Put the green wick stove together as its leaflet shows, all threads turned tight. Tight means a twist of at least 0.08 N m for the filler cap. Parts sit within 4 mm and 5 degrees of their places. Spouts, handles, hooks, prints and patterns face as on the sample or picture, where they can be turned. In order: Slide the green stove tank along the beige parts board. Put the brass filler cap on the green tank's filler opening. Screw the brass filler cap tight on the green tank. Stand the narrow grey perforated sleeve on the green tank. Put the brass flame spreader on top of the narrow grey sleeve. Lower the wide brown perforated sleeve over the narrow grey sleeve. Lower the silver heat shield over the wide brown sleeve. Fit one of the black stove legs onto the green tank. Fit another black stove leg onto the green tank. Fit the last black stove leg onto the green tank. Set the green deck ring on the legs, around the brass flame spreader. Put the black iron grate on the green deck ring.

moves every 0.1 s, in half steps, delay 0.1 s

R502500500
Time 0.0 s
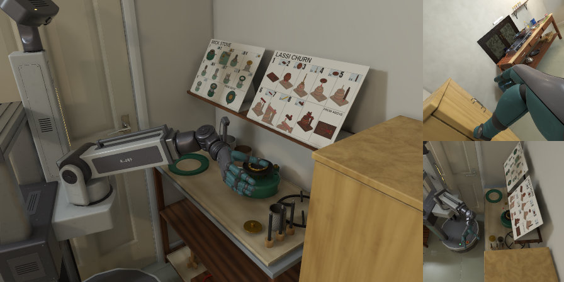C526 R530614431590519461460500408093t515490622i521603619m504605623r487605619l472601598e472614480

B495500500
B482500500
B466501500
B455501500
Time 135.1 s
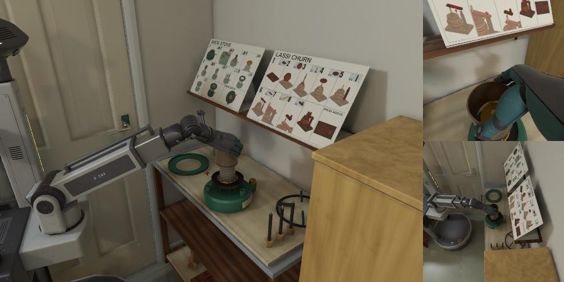C526 R513647534510575566598502483091t516492622i521600620m504597623r487594620l472592603e457618500

R502556500t499521502r501497500
R502556500
R500548498
R500536498
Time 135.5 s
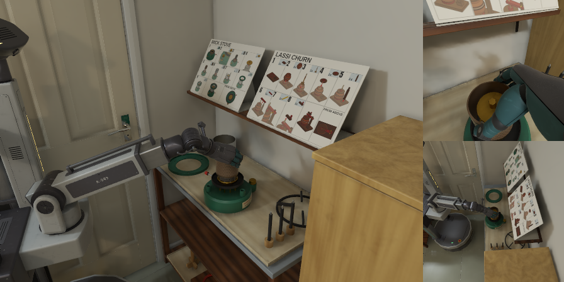C526 R513659534510575566598502483091t515492622i521600620m504597623r488594619l472592603e456629500

R502528498
R502522500
R502516500
R500514500t498521502r500496501
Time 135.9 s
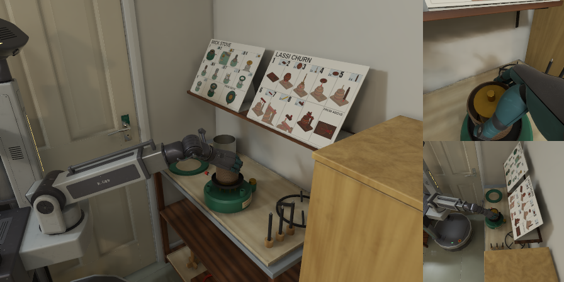C526 R513665534510575566598502482091t515492622i521600620m504597623r488594619l472592603e456634499

R500512500
hold
R502502498500500502500
Rt501521502r501497500
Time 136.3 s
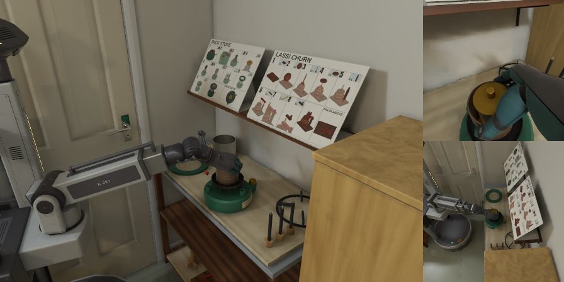C526 R513666534510575566598502482091t514492622i521600620m504597623r487594620l472592603e456636500

R502500500
Rt500510502i500496501m500496500r500498500
Rt499500500i499500500m499500500r499500500
Rt500499500i500501500m500501500l500501500
Rr500501500l500501499
Rt500499500i500501500m500501500r500501500l500502499
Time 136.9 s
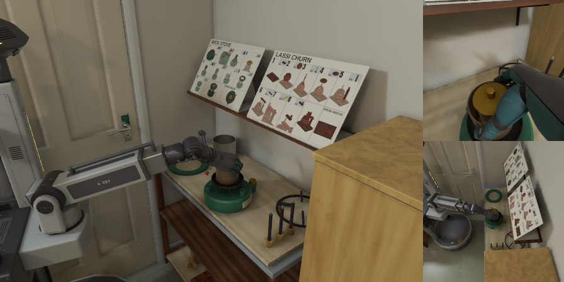C526 R513666534510575566598502482093t514491622i521601620m503598623r487595619l472593603e456636500

Rm500501500r500501500l500502499
Rt500496498i500507497m500505500r500505500l500506497
Rt501493496i500509495m500512497r500510499l500512493
Rt499493496i500510495m500512496r501512497l500512493
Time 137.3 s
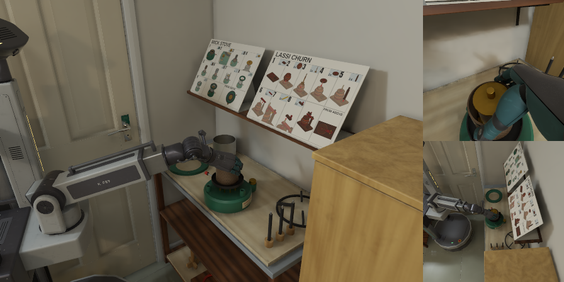C526 R513666534510575566598503482093t514488621i521606618m504602623r487599619l472598600e456636499

Rt501497498r500511496l500510493
Ri500501499r500507497
Ri500498500
hold
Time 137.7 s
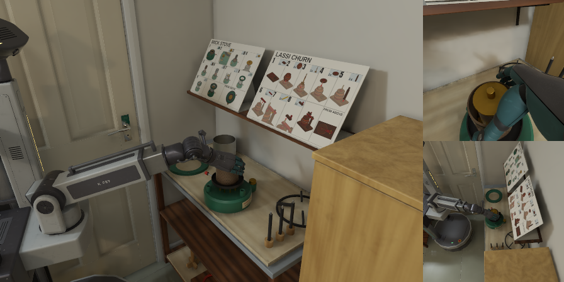C526 R513666534510575566598503482093t515483618i521611615m504612619r487612615l472610592e456636499

Rl500499501
Rl500498501
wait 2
R502486500
R502468500l500500501
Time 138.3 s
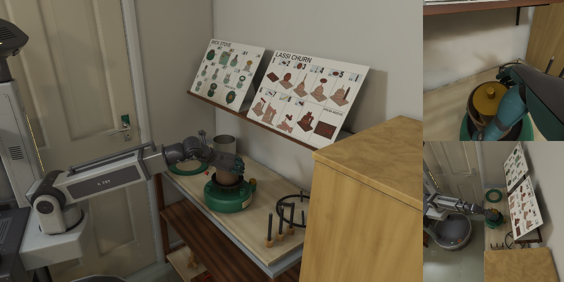C526 R513666534510575566598503482093t515483618i521611615m504612619r487612615l472608593e456636500

R502452500
R502444498
R502442500
R502444500
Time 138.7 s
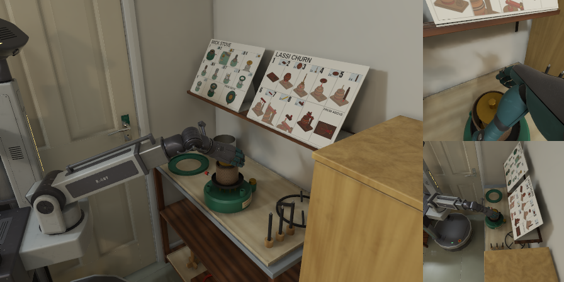C526 R513656533510575565598503482093t515483618i521611615m504612619r487612615l472608594e457628500

R500454500
R500468500
R502484500
hold
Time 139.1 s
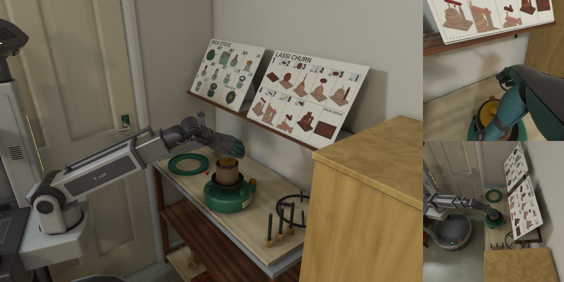C526 R513647534510575565598503482093t515483618i521611615m504612619r487612615l472608594e457620500

hold
hold
B502501500
B508502500
B511503500
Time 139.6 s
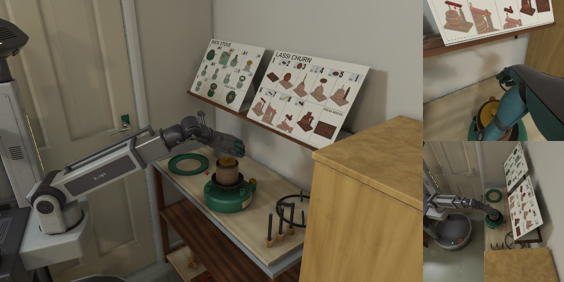C526 R513646534510575566598503482093t515483618i521611615m504612619r487612615l472608594e457619500

B507502500
hold
hold
hold
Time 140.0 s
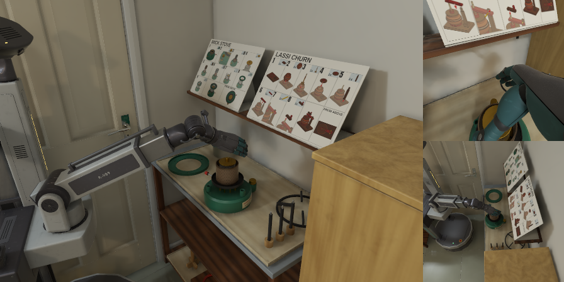C526 R516647536510575566598503482093t515483618i521611615m504612619r487612615l472608594e460619502

hold
hold
Rt500500501i500499501
Rt500502502i501497502m501498501r500485504l500496503
Rt500505503i502494504m502496502r500454501l501475510
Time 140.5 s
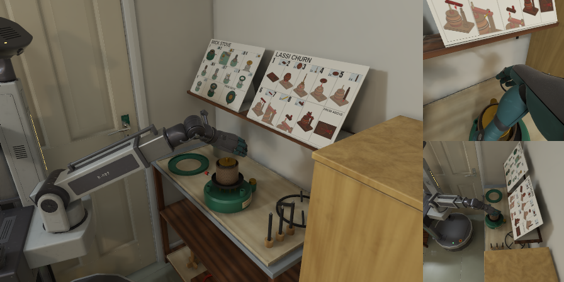C526 R516646536510575566598503482093t515483618i521610615m504612619r487612615l472608594e460619502

Rt500506503i502492504m502494503r502430479l506442501
Rt500505502i501496502m502495503r504440464l509436481
Rr503465463l509453467
Rl505480474
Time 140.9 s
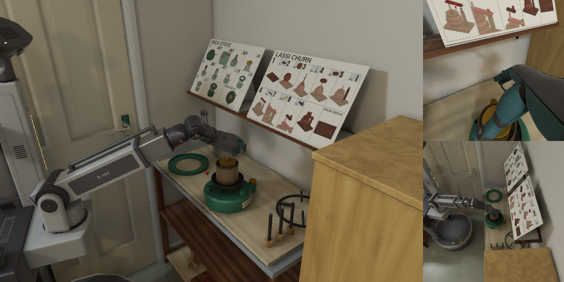C526 R516646536510575566598503482093t515489622i523603619m506607622r489543601l476553598e460619502

Rr501497492
Rt500502500i500499500m500498500r500499497l502498495
R508506512t500506500i500496501m500495500
R514512528t500509500i500493502m500492500
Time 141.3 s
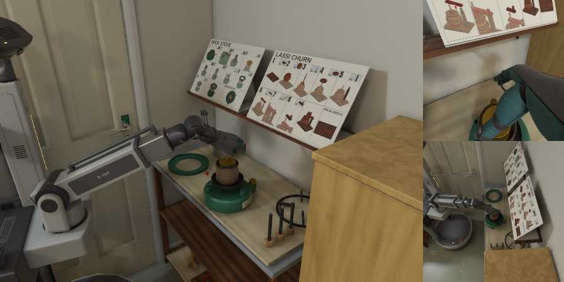C526 R516646536510575566598503482093t515490622i523603619m506605623r491532580l481533572e460619502

R521520544498502498500t500511500i500491503m500490500r500500499
R527526556t500511500i500491503m500489500
R533534568500504498500t500511500i500491502m500489500
R537540578500506496500t500511500i500492501m500489500
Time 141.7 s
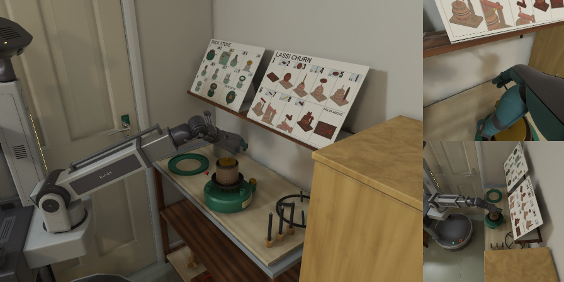C526 R520650544511575565598502482076t515502622i523594622m506594623r491531579l482532571e463622509

R537548582500506494500t500508500i500491501m500489500
R535552580502504494500t500506500i500490500m500489500
R533558576504506492500t500505500i500489500m500489500
R529562574504508490500t500505500i500491500m500489500
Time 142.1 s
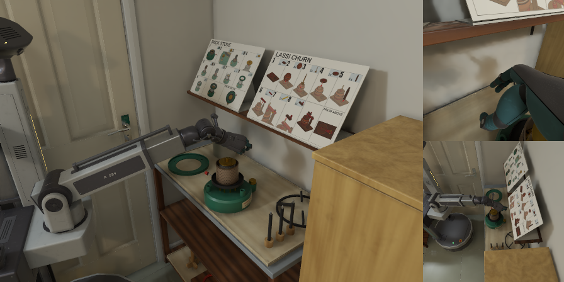C526 R527660562516575564598498478053t515513622i523583623m506580623r491531579l482532571e469631525

R525566572506508490500t500506500i500492500
R523570570506510488500t500506500i500494500m500494500
R519572570508512486500t500507500i500493500m500496500
R513570572510514486500t500507500i500494500
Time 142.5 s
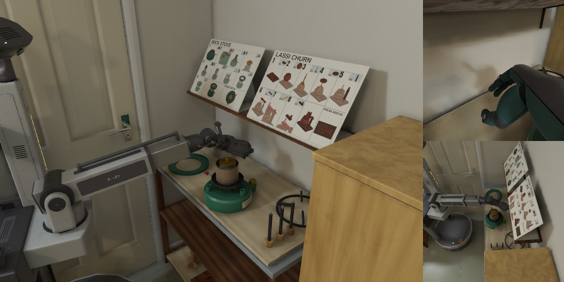C526 R533675577525571566596492472035t515520622i523572623m506569623r491531579l482532571e471646539

R507562576508514488500t500504500
R499548582506514490500t500505500
R489524588504512494500t500504499i500498499m500497499r500500499
R481500592500508500500t500503500i501500500m500499500
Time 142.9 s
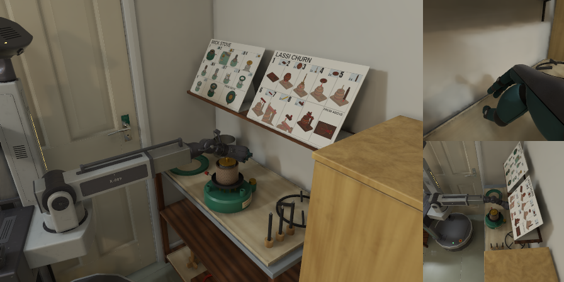C526 R535688594538564566591485462025t515527622i523566623m506566623r491531579l482532571e469661556

R477478590496504504500t500501500
R475464588494502508500i500501500m500501500
R473458584492502512500
R473458580492500512500
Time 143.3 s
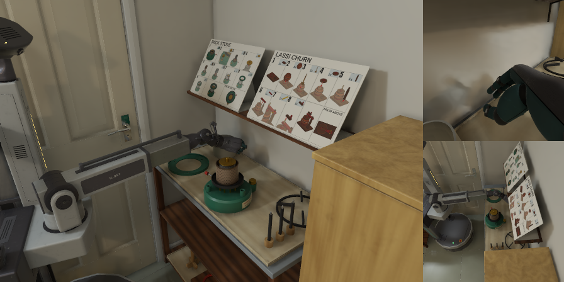C526 R530684614540567563590486459021t515529622i524566623m506565623r491531578l482532570e465657576

R479468570492498512500
R483482560494498510500
R491500540496500508500
R496512524
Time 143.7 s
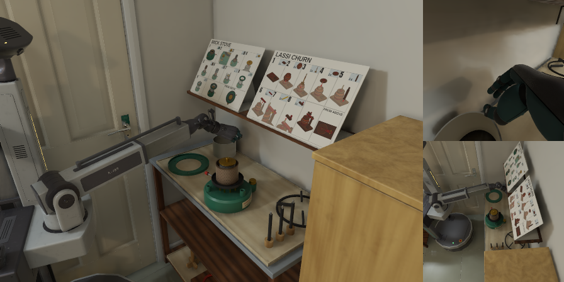C526 R525678630534573559591491459022t515529622i523566623m506566623r491531578l482532570e464647591

R500510510
R502504502
hold
hold
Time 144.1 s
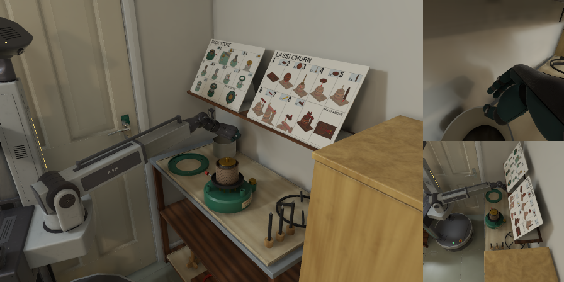C526 R524680633533575558591492459022t515529622i523566623m506566623r491531578l482532570e464648595

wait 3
R500498498
hold
hold
R502500498
hold
R502508500
R504522504
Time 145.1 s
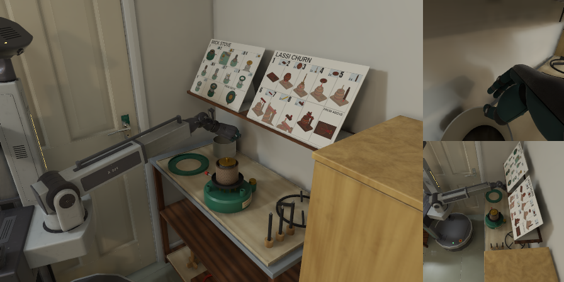C526 R524680633533574558591492459022t515529622i523566623m506566623r491531578l482532570e464648595

R506532506
R506534506500500502500
R504532506
R504530506
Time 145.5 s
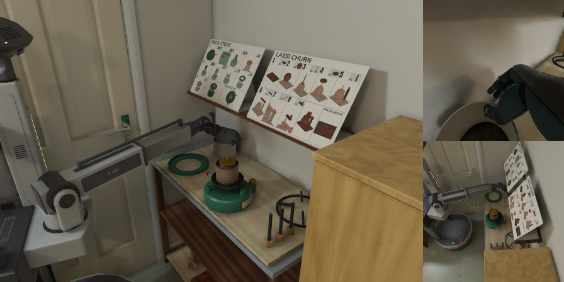C526 R525687634532575558591493459022t515529622i523566623m506566623r491531578l482532570e465653596

R504522504
R502510502
Rr500500501
hold
hold
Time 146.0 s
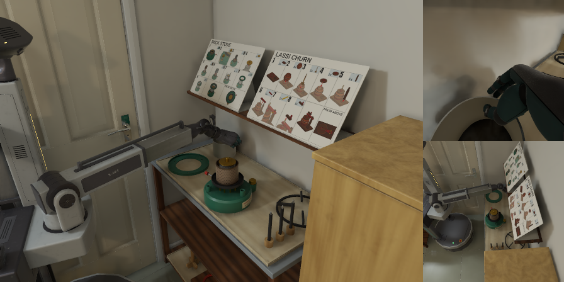C526 R525690635532575558591493459022t515529622i523566623m506566623r492531576l482532570e466657597

Rt500503500i500498500m500497500
Rt500505500i500496500m500496500
Rt500505500m500496500
Rt500505500i500496499m500496500
Rt500504500i500496499m500496500
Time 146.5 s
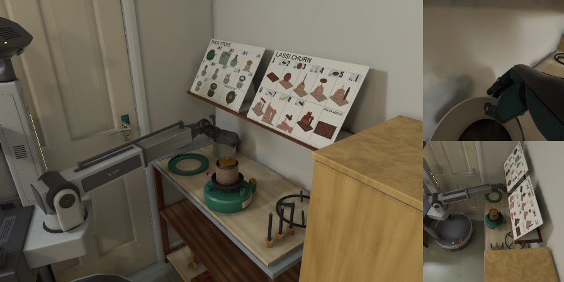C526 R525690635532575558591493459014t515533622i523563623m506562623r492531576l482532570e466657597

Rt500504500m500496500
Rt500504500i500499500m500495500
Rt500504500m500495500
Rt500504500m500495500
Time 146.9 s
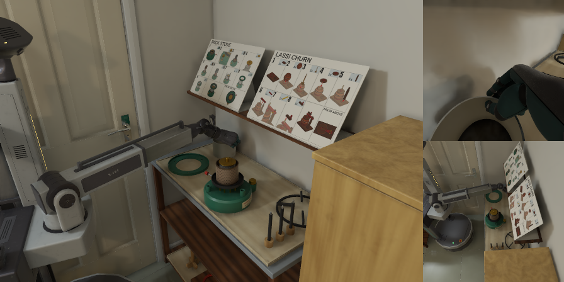C526 R525690635532575558591493459005t515538622i523559622m506557623r492531576l482532570e466657597

Rt500499500m500496500
Rm500500499
Rt500499499i500499500m500501499
hold
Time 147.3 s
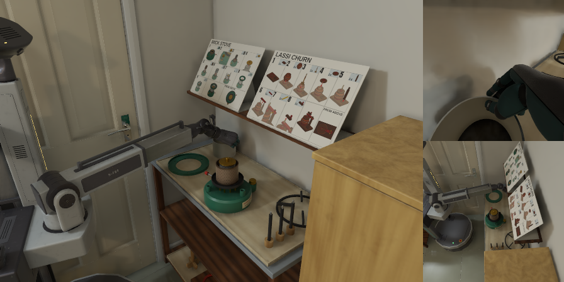C526 R525690635532575558591493459004t515538623i523559622m506554623r492531576l482532570e465657597

Ri500498500
Ri500496499
Ri500496499
Ri500496499
Ri500501500
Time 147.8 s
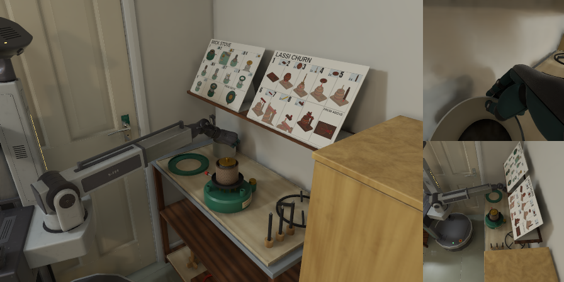C526 R525690635532575558591493459002t515538622i524555621m506555622r492531576l482532570e466657597

Rt501511496i499496499m499495498r499500500l501500499
Rt502522490i498491497m499490495r500499496l501500497
Rt504529484i497486494m499486492l502499496
Rt504527485r500499496l502500496
Rt503524488i497488495m500488494r500499496l502500496
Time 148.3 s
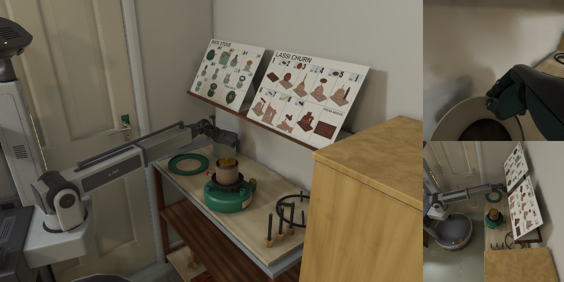C526 R525691635532575558591493459000t515541621i523554621m505553622r492530574l482531567e465657597

Rt503523488r500499496l501500496
Rt502518492i498490497m502491496r500499496l501500496
Rr500499496l501500496
Rr500499496l501500496
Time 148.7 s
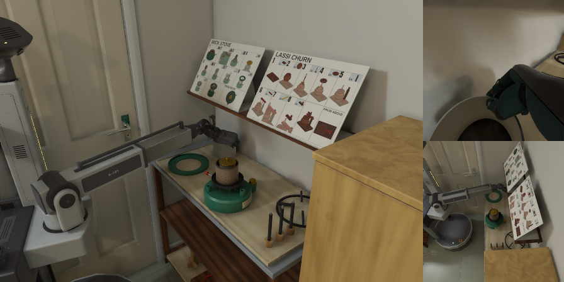C526 R525691635532575558591493459000t515541621i523554621m505553622r492529569l483531561e465657597

R502494500r500500496l501500497
R502482500
R502468498
R502460498t502519491i498492497r499500497l500500499
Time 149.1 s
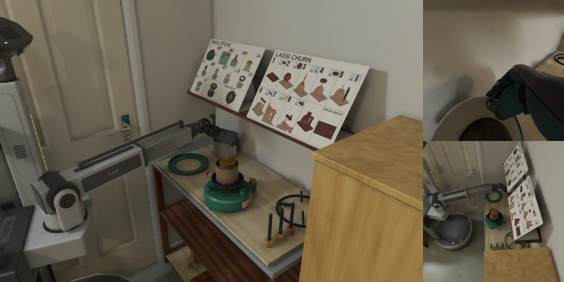C526 R525688636532575558591493459000t515540621i523553621m505553622r492529565l483531558e466656597

R502456498t502521490i498492497m500490495
R500456498t503524487i498491496m500488493
R500460498t504527486i498490496m500487493
R500468498t504528484i499489496m498486492
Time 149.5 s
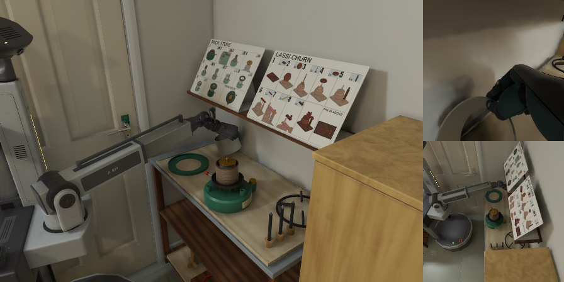C526 R525679635532575558591493459000t514540621i522551620m507554622r492528564l482531556e466648597

R502478498t505529484i499490496
hold
Ri497493497
R500498498
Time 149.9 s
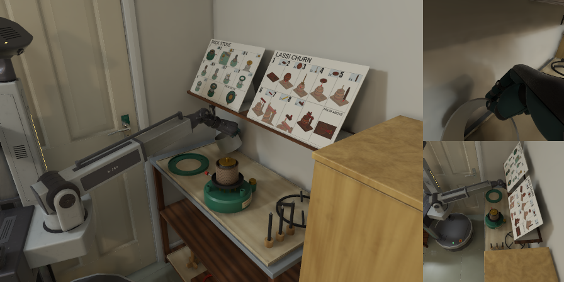C526 R526676635532575558591493459000t514540622i523550620m509554622r492528564l482531556e466644597

hold
hold
R492496486500496502500t507530483i499493497m496485492
R480490470500492502500
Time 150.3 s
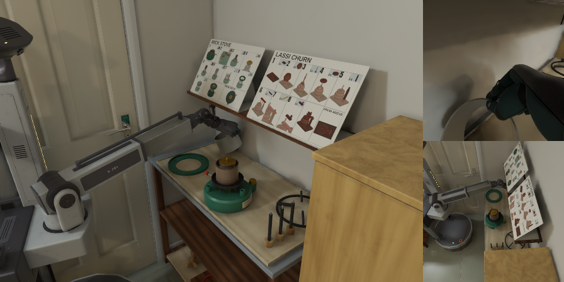C526 R525676635532575558591493460000t514540622i522550620m509553622r492528564l482531556e466644597

R467486450502490502500
R457482435502488504500
R451478423502486506500
R445474417500484506500
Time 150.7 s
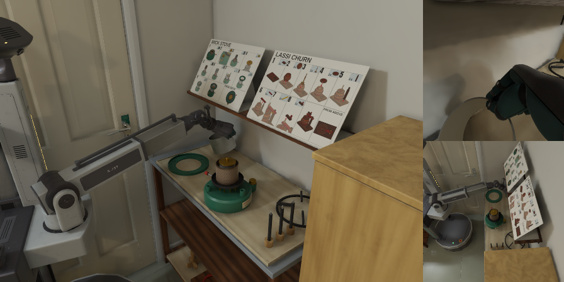C526 R517672624526575561594495467000t514540622i522551620m506553622r492528564l482531556e460642585

R445474411500484506500
R445474411500484506500
R447474409500484506500
R449470409500484506500
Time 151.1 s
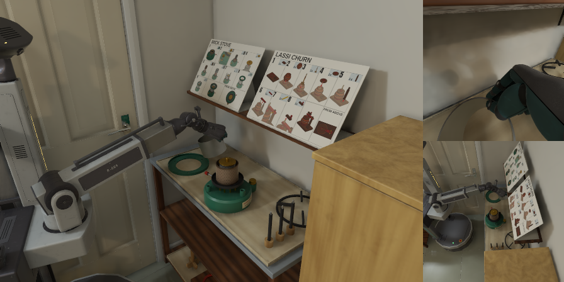C526 R504667606515576564598498478000t514540622i522551620m506553622r492528564l482531556e451637564

R451470407500484508500
R455468407500486508500
R461464405500488508500
R467462404498490510500
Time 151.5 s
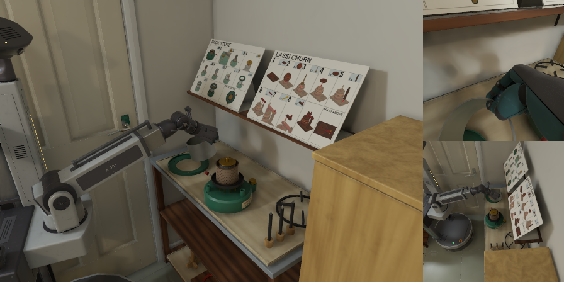C526 R493660586505576565599503489000t514540622i522551620m506553622r492528564l482531556e443631544

R475460402498494510500
R487456402498496512500
R505452404498502512500
R521448408498508514500t508531482i499493497m499486492
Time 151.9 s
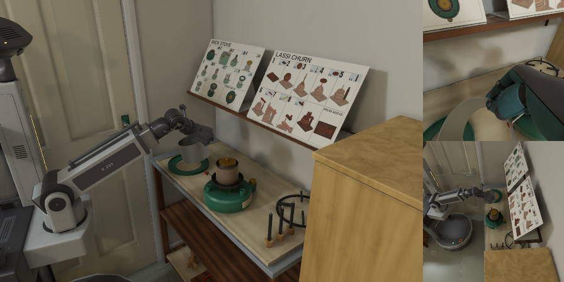C526 R488651565498577564599509493000t514540622i522551620m506553622r492528564l482531556e440623525

R537446412498514514500
R551446417498518514500
R561450421498524516500
R569452427500528516500
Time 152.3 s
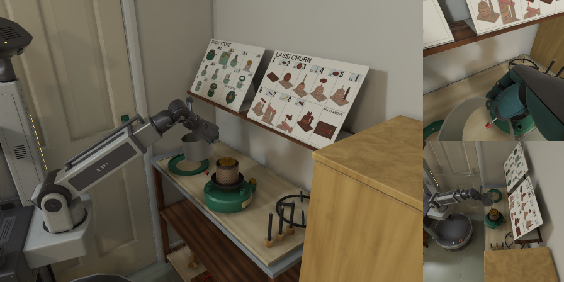C526 R496640547497577564597519482000t515540622i522551620m507553622r492528564l482531556e447611513

R577458433502530516500i499494498m497485491
R581462435502532514500
R581470441504532514500
R575480447506532514500
